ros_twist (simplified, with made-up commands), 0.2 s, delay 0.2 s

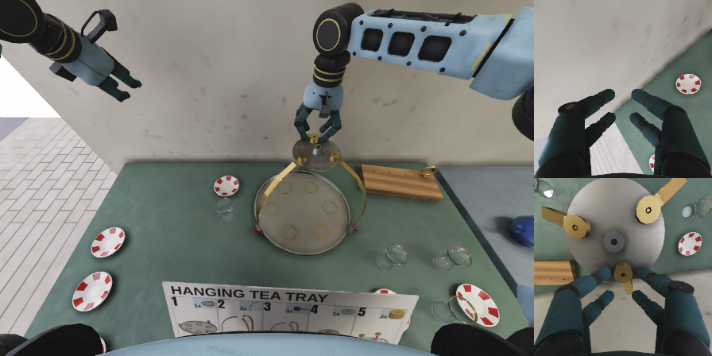R 540 -124 299, 0 0 -100, 16 99 0, 32, tips 18 -23 131, 19 25 131, -19 21 131, -19 -21 131. L 579 327 409, 64 0 -77, -54 -71 -45, 21, tips 19 18 131, 19 -18 131, -19 -18 131, -19 18 131. Base. Head 0 52. Camera 129 1 634, 61 0 -79, 0 -100 0

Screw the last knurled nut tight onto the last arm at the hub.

right_twist: {linear: {x: -0.022, y: 0.031, z: -0.001}, angular: {x: 0.00, y: 0.01, z: 1.92}}
right_gripper: {position: 0.030}
right_thumb: {thumb_x: 0.000, thumb_y: 0.000, thumb_z: 0.000}
right_index: {index_x: 0.000, index_y: 0.000, index_z: 0.000}
right_middle: {middle_x: 0.000, middle_y: 0.000, middle_z: 0.000}
right_ring: {ring_x: 0.000, ring_y: 0.000, ring_z: 0.000}
left_twist: {linear: {x: 0.000, y: 0.000, z: 0.000}, angular: {x: 0.00, y: 0.00, z: 0.00}}
left_gripper: {position: 0.021}
left_thumb: {thumb_x: 0.000, thumb_y: 0.000, thumb_z: 0.000}
left_index: {index_x: 0.000, index_y: 0.000, index_z: 0.000}
left_middle: {middle_x: 0.000, middle_y: 0.000, middle_z: 0.000}
left_ring: {ring_x: 0.000, ring_y: 0.000, ring_z: 0.000}
cmd_vel: {linear: {x: 0.000, y: 0.000}, angular: {z: 0.00}}
head: {pan: 0.00, tilt: 0.00}
